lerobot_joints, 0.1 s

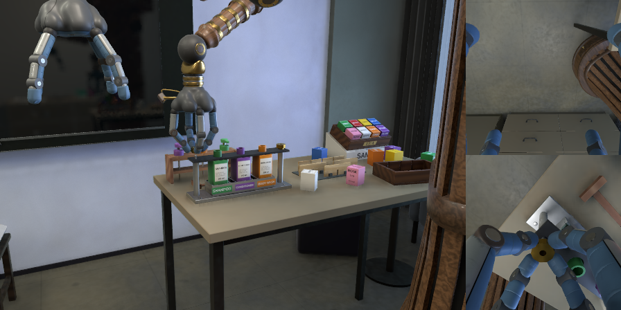R joints 31 74 -124 90 71 -57 -160, 625 -124 166, 0 0 -100, -65 -76 0, 25, tips 0 -23 178, 22 0 178, 0 22 178, -23 0 178. L joints -50 57 86 104 -58 -101 48, 651 265 360, 0 0 -100, 13 -99 0, 195, tips 0 110 179, 110 0 179, 0 -110 179, -110 0 179. Torso joints 653. Base. Camera -4 834 418, 45 -86 -24, -89 -46 0
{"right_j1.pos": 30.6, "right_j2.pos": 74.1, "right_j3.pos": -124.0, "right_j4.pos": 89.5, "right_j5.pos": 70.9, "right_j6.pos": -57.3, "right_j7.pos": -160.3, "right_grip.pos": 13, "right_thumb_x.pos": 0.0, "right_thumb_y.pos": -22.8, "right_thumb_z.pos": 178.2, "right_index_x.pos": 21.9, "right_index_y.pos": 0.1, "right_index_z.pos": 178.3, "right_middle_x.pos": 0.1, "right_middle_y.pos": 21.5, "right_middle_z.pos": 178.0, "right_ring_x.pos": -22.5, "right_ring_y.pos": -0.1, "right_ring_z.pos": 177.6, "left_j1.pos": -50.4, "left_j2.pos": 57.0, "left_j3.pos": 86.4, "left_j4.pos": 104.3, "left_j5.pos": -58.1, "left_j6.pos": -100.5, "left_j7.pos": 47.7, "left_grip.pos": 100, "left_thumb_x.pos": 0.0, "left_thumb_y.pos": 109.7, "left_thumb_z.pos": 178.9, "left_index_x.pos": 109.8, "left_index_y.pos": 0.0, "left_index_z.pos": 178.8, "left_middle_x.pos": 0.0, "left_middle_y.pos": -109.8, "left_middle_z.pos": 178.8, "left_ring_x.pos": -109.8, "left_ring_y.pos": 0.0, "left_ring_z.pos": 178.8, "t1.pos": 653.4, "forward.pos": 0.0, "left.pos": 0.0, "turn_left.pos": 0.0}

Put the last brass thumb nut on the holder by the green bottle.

{"right_j1.pos": 30.5, "right_j2.pos": 73.4, "right_j3.pos": -124.3, "right_j4.pos": 88.6, "right_j5.pos": 70.4, "right_j6.pos": -56.8, "right_j7.pos": -160.4, "right_grip.pos": 5, "right_thumb_x.pos": 0.0, "right_thumb_y.pos": -10.0, "right_thumb_z.pos": 171.4, "right_index_x.pos": 2.7, "right_index_y.pos": -1.6, "right_index_z.pos": 168.1, "right_middle_x.pos": 1.6, "right_middle_y.pos": 3.5, "right_middle_z.pos": 168.1, "right_ring_x.pos": -4.8, "right_ring_y.pos": 0.8, "right_ring_z.pos": 167.8, "left_j1.pos": -50.5, "left_j2.pos": 57.0, "left_j3.pos": 86.4, "left_j4.pos": 104.4, "left_j5.pos": -58.1, "left_j6.pos": -100.5, "left_j7.pos": 47.7, "left_grip.pos": 100, "left_thumb_x.pos": 0.0, "left_thumb_y.pos": 109.7, "left_thumb_z.pos": 178.9, "left_index_x.pos": 109.8, "left_index_y.pos": 0.0, "left_index_z.pos": 178.8, "left_middle_x.pos": 0.0, "left_middle_y.pos": -109.8, "left_middle_z.pos": 178.8, "left_ring_x.pos": -109.8, "left_ring_y.pos": 0.0, "left_ring_z.pos": 178.8, "t1.pos": 653.5, "forward.pos": 0.1, "left.pos": 0.0, "turn_left.pos": 0.0}
